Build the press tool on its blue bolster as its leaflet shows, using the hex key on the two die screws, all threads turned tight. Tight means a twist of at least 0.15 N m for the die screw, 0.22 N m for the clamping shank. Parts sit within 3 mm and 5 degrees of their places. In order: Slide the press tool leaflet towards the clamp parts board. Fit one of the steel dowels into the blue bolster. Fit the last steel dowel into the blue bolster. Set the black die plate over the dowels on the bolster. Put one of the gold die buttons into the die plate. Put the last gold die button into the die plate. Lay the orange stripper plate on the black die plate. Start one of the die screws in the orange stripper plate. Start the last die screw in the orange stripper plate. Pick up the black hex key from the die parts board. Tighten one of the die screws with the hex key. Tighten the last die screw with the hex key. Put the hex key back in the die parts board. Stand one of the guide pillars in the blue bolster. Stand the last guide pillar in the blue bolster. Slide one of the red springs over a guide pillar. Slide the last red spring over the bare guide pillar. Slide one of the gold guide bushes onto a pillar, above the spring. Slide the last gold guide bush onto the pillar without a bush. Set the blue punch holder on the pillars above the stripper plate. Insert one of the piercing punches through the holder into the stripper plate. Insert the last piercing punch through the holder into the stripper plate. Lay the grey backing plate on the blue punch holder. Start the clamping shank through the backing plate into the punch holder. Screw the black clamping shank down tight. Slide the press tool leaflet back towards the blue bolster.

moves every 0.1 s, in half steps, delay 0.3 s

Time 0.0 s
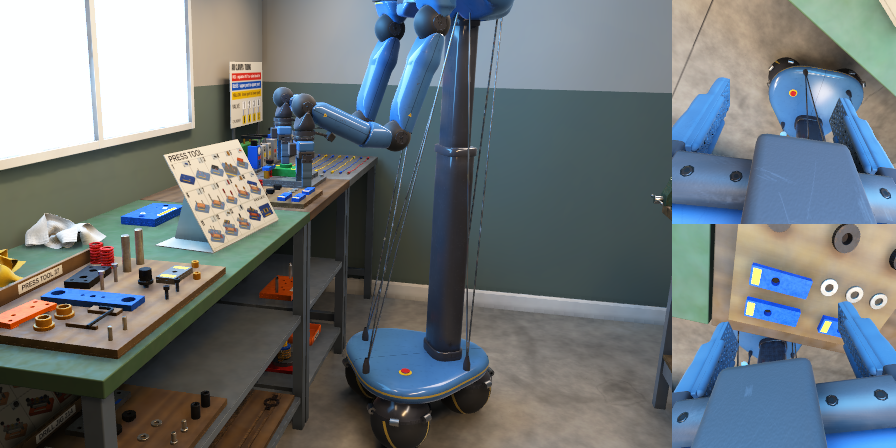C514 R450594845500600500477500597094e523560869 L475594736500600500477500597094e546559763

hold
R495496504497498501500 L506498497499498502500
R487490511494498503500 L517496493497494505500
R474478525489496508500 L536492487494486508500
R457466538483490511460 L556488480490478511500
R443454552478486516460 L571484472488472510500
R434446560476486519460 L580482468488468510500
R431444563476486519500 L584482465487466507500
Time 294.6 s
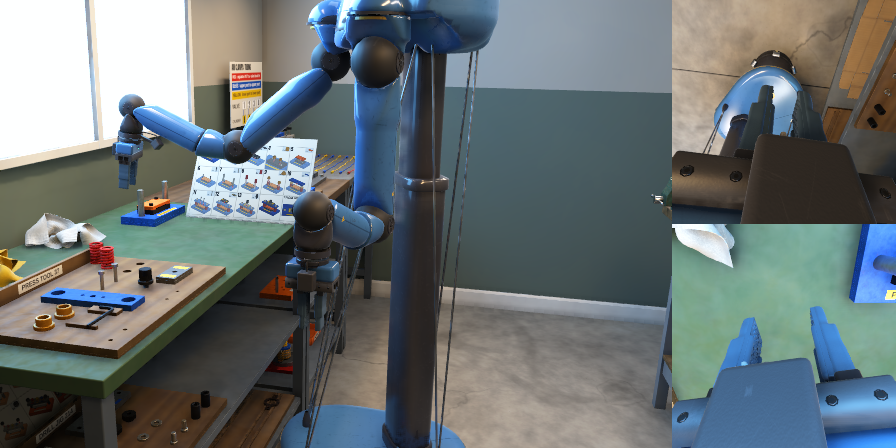C514 R345596716486599504505497600047e428564716 L489630542500600499404500528021e521593612

R506506399502506510500
R506506399499506511500
R504506398499506511500
R507506397501506512500
R507506397501506512500
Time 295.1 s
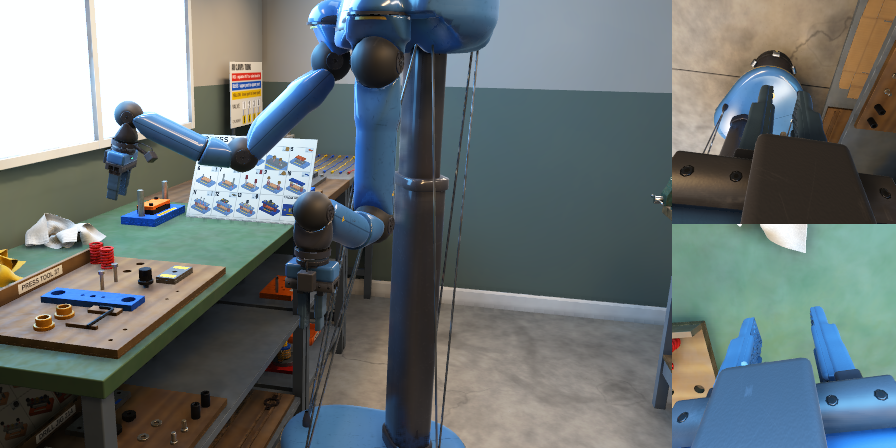C514 R346598688477597506512497599047e433568702 L489630542500600499404500528021e521593612

R505506396499506511500
R504506398499504511500
R505514401499504511500
R506524406500506509500
R503538425500504509500
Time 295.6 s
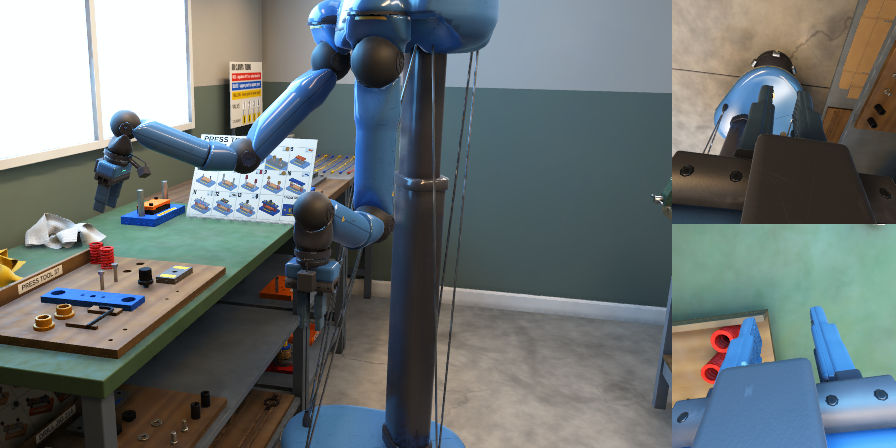C514 R347600659467594508518498598047e436567689 L489630542500600499404500528021e521593612

R503550447499502506500
R502544474
R500528491
R500514500
hold
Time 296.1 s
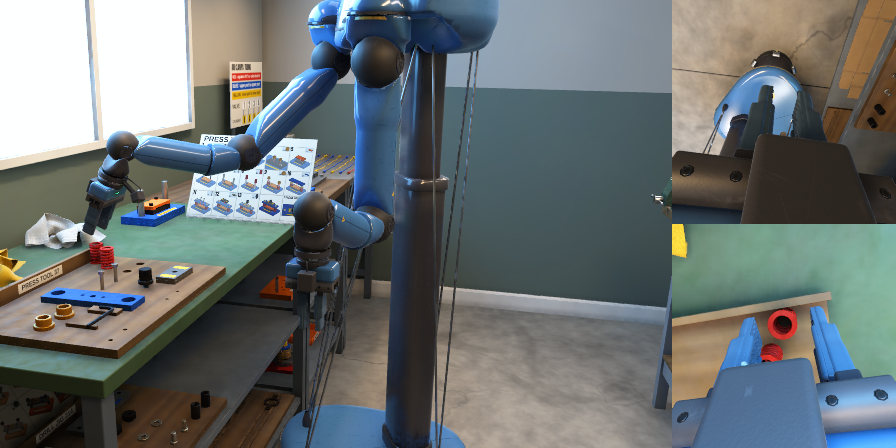C514 R348610639461591509522500598047e438563678 L489630542500600500404500528021e521593612

hold
hold
R500506500
R500514500
R500526500
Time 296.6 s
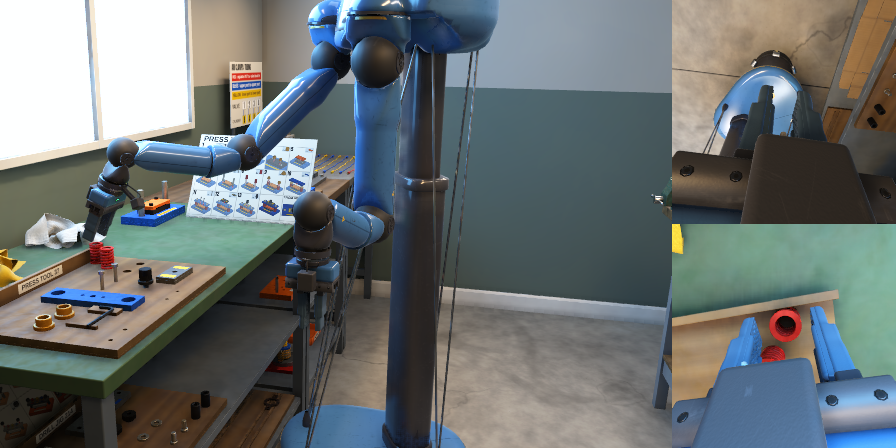C514 R348612638461591509522500598047e438563677 L489630542500600500404500528021e521593612

R500532500
R500528500
R500518500
R500508500
hold
